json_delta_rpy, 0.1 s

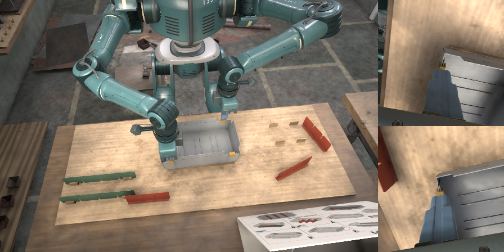R 550 -107 118, 0 -1 -100, -100 -4 0, 0. L 400 92 115, 0 0 -100, 100 3 0, 0. Base. Camera 979 -67 833, -60 3 -80, 9 100 -2

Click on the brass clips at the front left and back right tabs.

{"right": {"position": {"x": -0.1, "y": 0.0, "z": -4.7}}, "left": {"position": {"x": 0.0, "y": 0.5, "z": -4.8}}}
